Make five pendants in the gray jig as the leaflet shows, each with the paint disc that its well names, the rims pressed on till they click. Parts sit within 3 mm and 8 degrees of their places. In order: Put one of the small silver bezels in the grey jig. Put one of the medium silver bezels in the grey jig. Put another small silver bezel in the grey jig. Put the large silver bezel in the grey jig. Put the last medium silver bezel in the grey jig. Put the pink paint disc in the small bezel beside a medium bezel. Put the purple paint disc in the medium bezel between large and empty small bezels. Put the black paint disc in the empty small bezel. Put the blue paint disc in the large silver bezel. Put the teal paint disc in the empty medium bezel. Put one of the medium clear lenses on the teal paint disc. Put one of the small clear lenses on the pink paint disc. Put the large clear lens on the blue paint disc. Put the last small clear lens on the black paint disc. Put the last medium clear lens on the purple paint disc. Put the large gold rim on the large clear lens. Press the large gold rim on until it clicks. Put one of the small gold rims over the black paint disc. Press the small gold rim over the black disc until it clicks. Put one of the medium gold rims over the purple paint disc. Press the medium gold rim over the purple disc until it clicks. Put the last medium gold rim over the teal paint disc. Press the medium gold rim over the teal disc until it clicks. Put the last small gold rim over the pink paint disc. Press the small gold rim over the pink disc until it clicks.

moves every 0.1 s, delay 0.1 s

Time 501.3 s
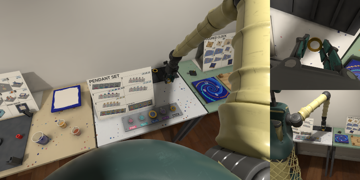C551 R568686424499600501596500527045e591526366 E484551

R484500447e477476496
R484500446e471478498
R484499447e466480498
R485500446e461483499
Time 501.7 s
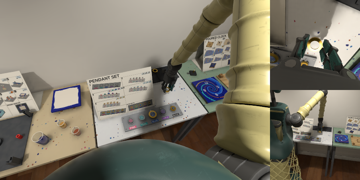C551 R562686402499600501596500527045e581516364 E484551

R485500446e457485499
R485500447
R485501448
R486502453
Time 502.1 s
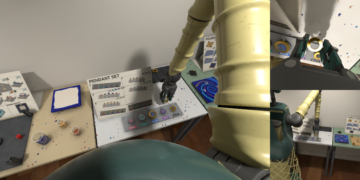C551 R555686379499600501596500527045e561509364 E484551

R488504460
R492505473499500500500
R496505484
R499504493
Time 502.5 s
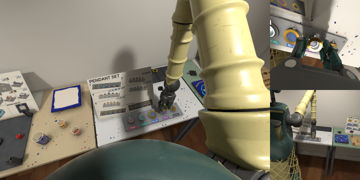C551 R550688364500600500596500527045e541510365 E484551

hold
hold
R499499500
hold
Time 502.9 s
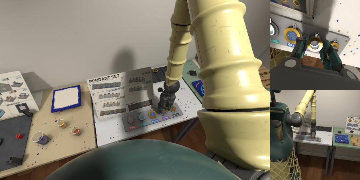C551 R550689363499600500596501527045e541510365 E484551

hold
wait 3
R500504499498500503500
R501509499497500506500
R503512499497500507500
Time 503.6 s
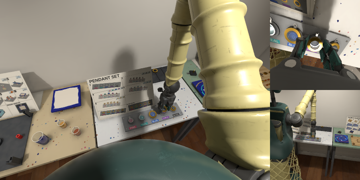C551 R550689363498600499596502527045e545511365 E484551

R503512500498500506500
R500509500
R498506499500500501500
R497503499
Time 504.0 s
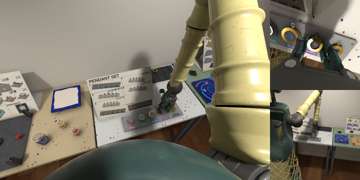C551 R550694363490599496596511527045e561516367 E484551

R497501499501500499500
R498502499502500497500
R498503499502500494500
R498503500502500494500
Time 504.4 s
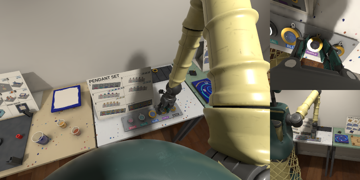C551 R550695363493600497596507527045e549517368 E484551

R499503500501500496500
hold
hold
R500501500
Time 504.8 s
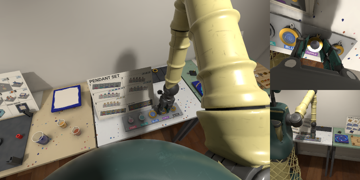C551 R550695363498600498596502527045e543517369 E484551

R500500500
R500500499
hold
R500501499
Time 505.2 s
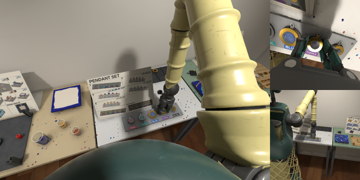C551 R550695363498600498596502527045e543517368 E484551

R500502499
R500503499
R500502500
hold
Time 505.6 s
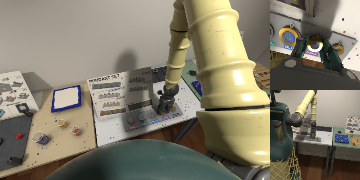C551 R550696363498600498596502527045e542517369 E484551

hold
R500501500500500500510
R500501500500500500509
hold
